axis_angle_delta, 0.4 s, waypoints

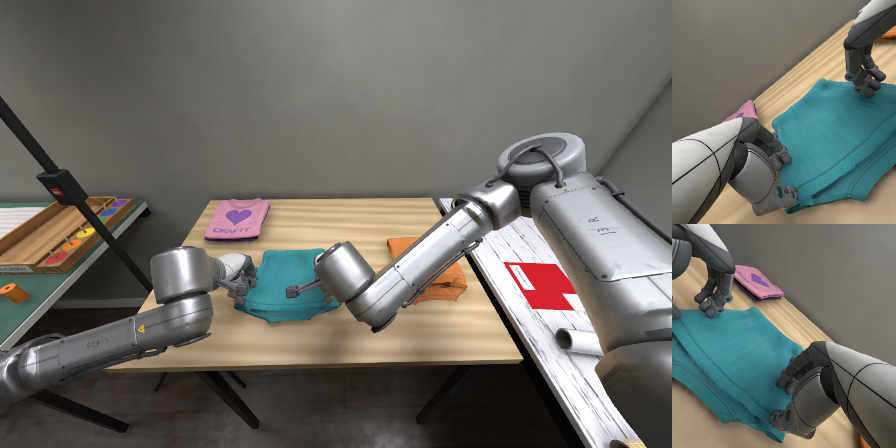R 494 14 47, 0 0 -100, 99 17 0, 30, tips 15 28 134, 25 73 135, 6 73 135, -11 74 131. L 496 209 47, 0 0 -100, -100 9 0, 30, tips 15 -27 134, 24 -74 135, 6 -73 135, -11 -74 131. Base. Camera 140 -1 561, 76 -2 -65, -3 -100 0

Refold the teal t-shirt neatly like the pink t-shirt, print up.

right position: 0.0 0.0 -0.4; thumb: 0.0 0.0 0.0; index: 0.0 0.0 0.0; middle: 0.0 0.0 0.0; ring: 0.0 0.0 0.0
left position: 0.0 0.0 -0.3; rotation: -0.96 -0.26 0.05 0.3; gripper: 1.6; thumb: 0.0 -1.0 -0.2; index: 0.0 0.6 -0.2; middle: 0.0 0.3 -0.1; ring: 0.0 0.7 0.0
base: 0.0 0.0 0.0
